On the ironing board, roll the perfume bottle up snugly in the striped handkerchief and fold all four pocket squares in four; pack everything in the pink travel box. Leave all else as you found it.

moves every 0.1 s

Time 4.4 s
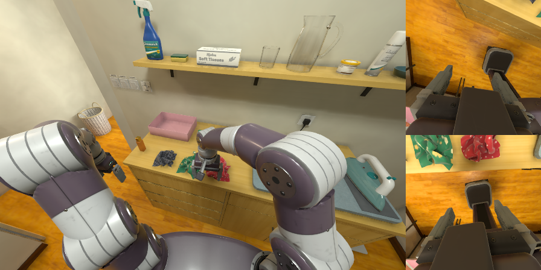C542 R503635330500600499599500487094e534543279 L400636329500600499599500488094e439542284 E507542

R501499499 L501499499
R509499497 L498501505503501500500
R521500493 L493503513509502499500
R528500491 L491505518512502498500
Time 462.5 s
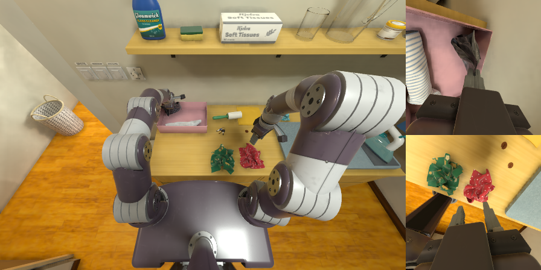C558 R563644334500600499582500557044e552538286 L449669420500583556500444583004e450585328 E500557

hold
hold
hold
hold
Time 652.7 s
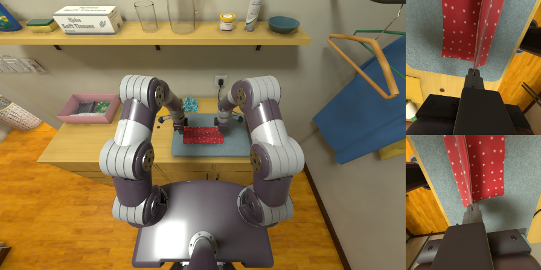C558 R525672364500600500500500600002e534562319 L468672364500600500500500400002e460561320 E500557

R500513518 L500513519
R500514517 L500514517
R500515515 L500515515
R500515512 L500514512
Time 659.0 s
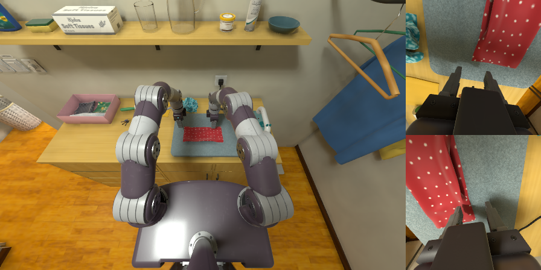C558 R513685388500600500500500600054e528587334 L462679386500600501500501400054e457577331 E500557

R468498498 L474484488
R473499498 L474485488
R480499499 L475486488
R487501498 L476486488
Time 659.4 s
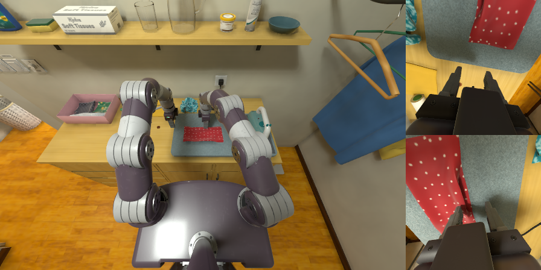C558 R502685388501600500500500600054e522590333 L451673382501600501500501400054e451570328 E500557

R491502499 L477486488
R493505499 L477487487
R495508500 L478488487
R497510500 L478488487
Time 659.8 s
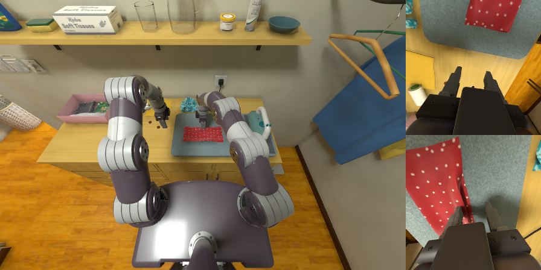C558 R498687388500600500500500600054e519593333 L441667377501600501500501400054e446564324 E500557

R499510500 L479489487
R500506500 L487493491
L496496496
hold
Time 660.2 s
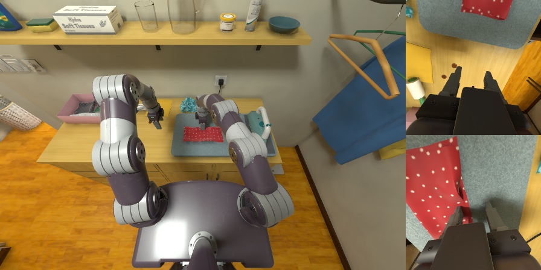C558 R498690389500600500500500600054e519596334 L435665373501600501500501400054e443561321 E500557

R501499499
hold
hold
R501499499 L501499500
hold
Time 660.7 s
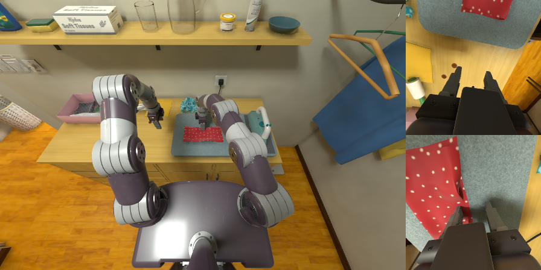C558 R498690389500600500500500600054e519595334 L435664374500600500500500400054e443561321 E500557

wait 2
R501499499
hold
R501500499
hold
R501500500
R501500501
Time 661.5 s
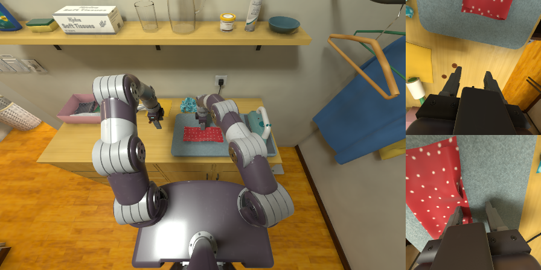C558 R498690389500600500500500600054e519596334 L435664374500600500500500400054e443562321 E500557

hold
hold
hold
R502492498500501500500
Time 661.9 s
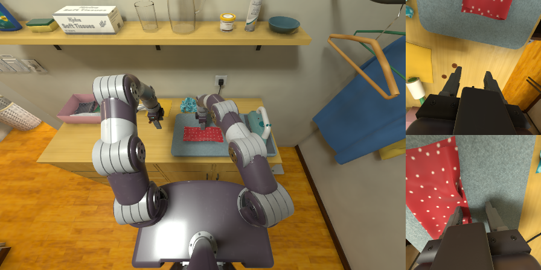C558 R498690389500600500500500600054e519596334 L435665374500600500500500400054e443562321 E500557

R502485497500502500500 L499498498500500501500
R503483497500503500500 L498498498
R504486495500504500496 L498498497
R505489495500508501500 L497498497
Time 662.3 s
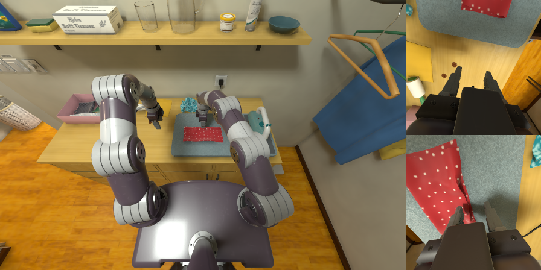C558 R499684388500600500506500600050e520591333 L434664373500600500500500400054e442561321 E500557

R506493495500514501500 L496498496
R508495495500517500500 L496498495
R509495495500517500500 L495498494
R511496494500517500500 L494498494
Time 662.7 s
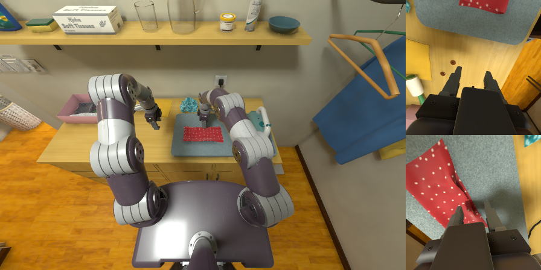C558 R502682386500600500530500595050e522586332 L432664371500600500500500400054e441560320 E500557

R512496493500517500500 L493498494
R513496493500517500500 L493498493
R514497492499517500500 L493497492
R514497493500517500500 L493497492
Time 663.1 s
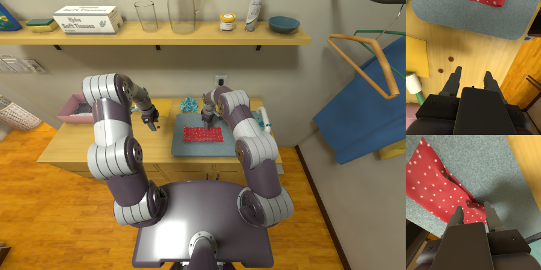C558 R508681384500600500553500585050e525582331 L428663369500600500500500400054e439559318 E500557

R513498493500516500500 L493498492
R513499492500516500500 L494499492
R512498493500517500496 L494498493
R511499493500517500500 L494498493
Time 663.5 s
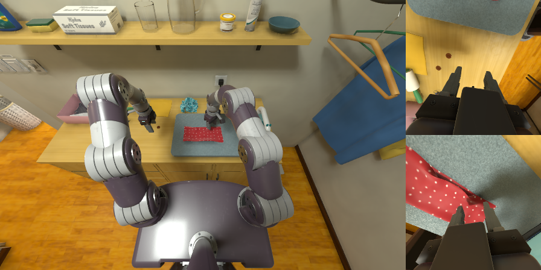C558 R513681381500600500573500569046e527579330 L425663366500600500500500400054e438558317 E500557

R511500492500517500500 L495498493
R511500492500517500500 L495498493
R511500493500517500500 L495498493
R511501492499517500500 L495498493
